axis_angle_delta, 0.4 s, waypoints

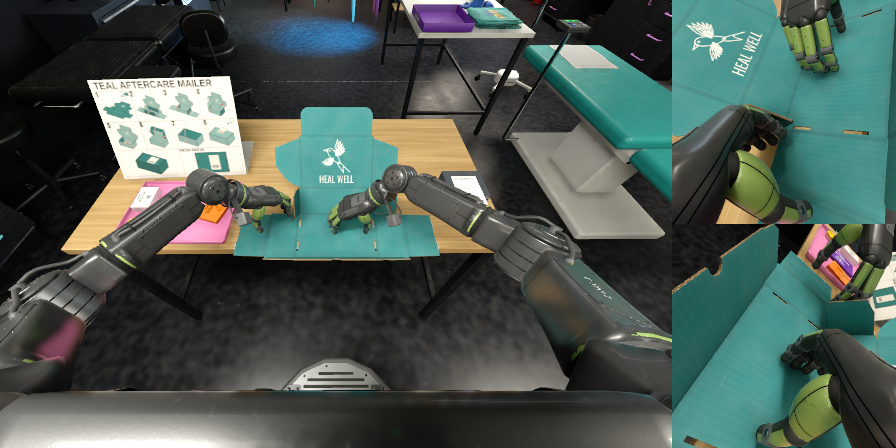R 514 -42 817, 1 1 -100, 3 100 1, 75, tips 15 2 125, 21 92 125, 4 91 126, -13 93 122, -28 95 107. L 521 175 854, 0 -1 -100, -65 76 -1, 76, tips 16 -1 124, 21 -93 126, 4 -92 125, -13 -93 122, -28 -94 107. Base. Head 0 54. Camera 96 1 1430, 58 0 -81, 0 -100 0

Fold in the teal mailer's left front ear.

right position: -0.2 -0.2 -0.7; rotation: -0.75 0.17 -0.64 1.0; gripper: 6.1; thumb: 0.0 0.6 0.0; index: -0.1 0.0 0.0; middle: 0.0 -0.1 0.0; ring: 0.0 0.1 0.0; little: 0.0 -0.1 0.1
left position: -5.0 7.0 -1.0; rotation: -0.02 -0.01 1.00 6.0; gripper: 7.6; thumb: 0.0 0.0 0.0; index: 0.0 0.0 0.0; middle: 0.0 -0.1 0.0; ring: 0.0 0.0 0.0; little: 0.0 0.0 0.1
base: 0.0 0.0 0.0
head: 0.1 0.0
